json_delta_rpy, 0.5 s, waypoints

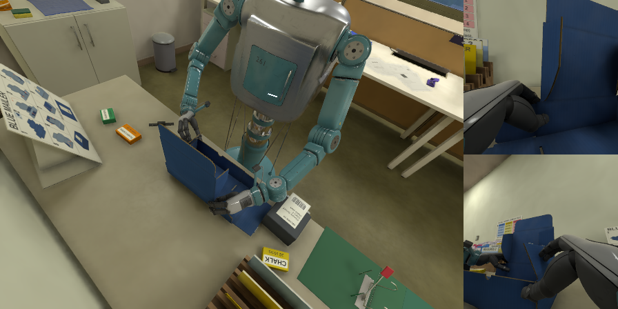R 453 -103 89, 39 82 -41, 77 -5 64, 70, tips 17 6 125, 20 91 126, 4 90 125. L 604 114 48, 23 -76 -60, -95 -4 -31, 0, tips 15 -42 122, 21 -58 125, 5 -55 124. Base. Camera 902 276 728, -58 -27 -77, -56 81 15

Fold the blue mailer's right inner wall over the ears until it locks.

{"right": {"position": {"x": 0.3, "y": 2.1, "z": -1.3}, "rotation": {"roll": -0.4, "pitch": 0.1, "yaw": 0.3}, "grip": 0.56, "thumb": {"thumb_x": -1.0, "thumb_y": 4.3, "thumb_z": 0.1}, "index": {"index_x": 0.2, "index_y": -6.8, "index_z": 0.6}, "middle": {"middle_x": 0.0, "middle_y": -2.5, "middle_z": -0.1}}, "left": {"position": {"x": -6.9, "y": 0.1, "z": -5.5}, "rotation": {"roll": 0.2, "pitch": -1.4, "yaw": 0.0}, "thumb": {"thumb_x": 4.0, "thumb_y": -29.0, "thumb_z": -16.0}, "index": {"index_x": -2.0, "index_y": 28.4, "index_z": -15.2}, "middle": {"middle_x": 0.0, "middle_y": 11.0, "middle_z": -6.0}}, "base": {"forward": 0.1, "left": 0.0, "turn_left": 0.0}}
